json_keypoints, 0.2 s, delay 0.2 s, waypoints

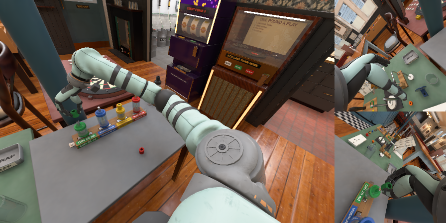R 578 -147 166, 0 0 -100, 39 92 -1, 13, tips 13 26 104, 19 51 105, 4 52 105. L 516 206 283, 0 0 -100, -100 0 0, 81, tips 13 10 103, 18 -89 104, 3 -90 105. Base. Head -52 37. Camera 118 -68 517, 40 -63 -66, -78 -61 11
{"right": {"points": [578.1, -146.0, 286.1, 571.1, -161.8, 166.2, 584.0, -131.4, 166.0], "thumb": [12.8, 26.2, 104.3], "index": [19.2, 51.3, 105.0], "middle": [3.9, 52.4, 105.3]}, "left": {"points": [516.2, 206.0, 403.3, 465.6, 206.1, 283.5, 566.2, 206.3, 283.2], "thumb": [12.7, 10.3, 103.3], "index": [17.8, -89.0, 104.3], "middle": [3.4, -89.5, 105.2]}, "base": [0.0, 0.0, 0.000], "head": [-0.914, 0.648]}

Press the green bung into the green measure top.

{"right": {"points": [579.9, -140.1, 268.3, 576.0, -150.0, 148.3, 584.2, -130.5, 148.3], "thumb": [14.8, 41.2, 99.3], "index": [17.2, 42.8, 102.0], "middle": [3.9, 45.4, 103.3]}, "left": {"points": [516.2, 205.2, 403.6, 465.7, 205.1, 283.7, 566.3, 205.2, 283.5]}, "base": [0.1, 0.3, 0.000], "head": [-0.910, 0.648]}
